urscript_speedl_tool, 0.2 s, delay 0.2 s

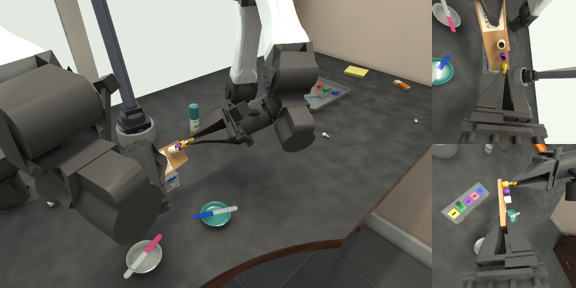R -92 293 335, 38 71 59, 87 -50 3, 8. L -41 307 414, -87 49 -3, -36 -59 73, 9. Camera 447, 0 61 79, 100 0 0

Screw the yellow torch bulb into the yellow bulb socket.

speedl(in_tool([0.000, 0.000, 0.000, 0.00, 0.00, 0.00]), a=5) # right
rq_move(255) # right
speedl(in_tool([-0.001, 0.002, 0.000, 0.02, -0.02, 2.05]), a=5) # left
rq_move(237) # left
